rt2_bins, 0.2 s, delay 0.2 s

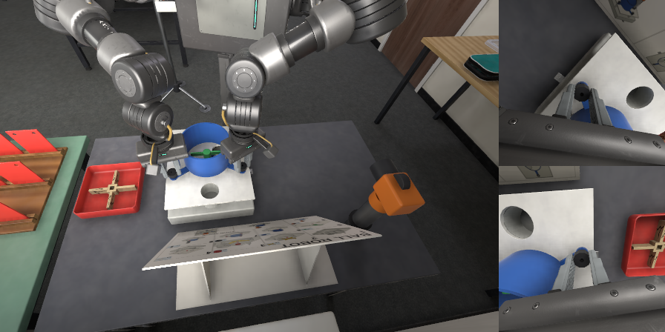R 583 -76 128, 0 0 -100, 47 -88 0, 25. L 522 113 128, 0 0 -100, 73 -68 0, 25. Base. Camera 906 170 667, -58 -5 -81, -16 99 5

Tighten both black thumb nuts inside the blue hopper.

0 128 128 128 128 128 45 255 128 129 128 127 129 44 254 128 128 128
